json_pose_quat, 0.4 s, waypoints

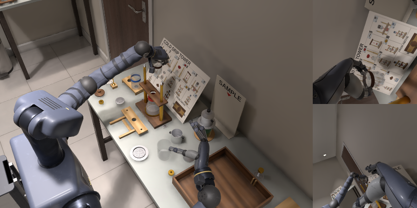R 470 -98 417, -24 97 -5, 87 24 43, 96, tips 15 -12 123, 21 106 124, 4 106 125, -13 107 122, -28 104 102. L 700 452 265, 10 49 -87, -98 19 0, 45, tips 15 -16 124, 24 -76 125, 6 -75 125, -10 -43 56, -22 -42 51. Base. Camera 70 -591 1251, 35 59 -73, 86 -51 0
{"right": {"position": [0.470, -0.098, 0.417], "rotation": [0.434, -0.312, -0.656, -0.533], "gripper": 0.096, "thumb": [0.015, -0.012, 0.123], "index": [0.021, 0.106, 0.124], "middle": [0.004, 0.106, 0.125], "ring": [-0.013, 0.107, 0.122], "little": [-0.028, 0.104, 0.102]}, "left": {"position": [0.700, 0.452, 0.265], "rotation": [0.198, -0.616, 0.745, 0.162], "gripper": 0.045, "thumb": [0.015, -0.016, 0.124], "index": [0.024, -0.076, 0.125], "middle": [0.006, -0.075, 0.125], "ring": [-0.010, -0.043, 0.056], "little": [-0.022, -0.042, 0.051]}, "base": [0.000, 0.000, 0.000]}

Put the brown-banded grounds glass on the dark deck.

{"right": {"position": [0.469, -0.098, 0.417]}, "left": {"position": [0.658, 0.381, 0.277], "rotation": [0.203, -0.587, 0.769, 0.153], "gripper": 0.030, "thumb": [0.017, -0.038, 0.120], "index": [0.023, -0.065, 0.123], "middle": [0.006, -0.065, 0.122]}}
